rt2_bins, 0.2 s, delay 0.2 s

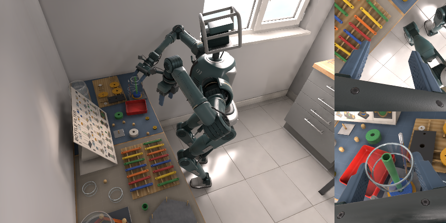R 511 -132 156, 59 62 -52, 72 -69 -1, 63. L 303 286 341, 13 -11 -99, -64 -77 0, 59. Base. Camera 307 1041 979, -1 -72 -69, -100 0 2

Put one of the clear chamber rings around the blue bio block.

0 128 127 104 128 128 128 119 128 128 128 128 128 128 119 128 128 128
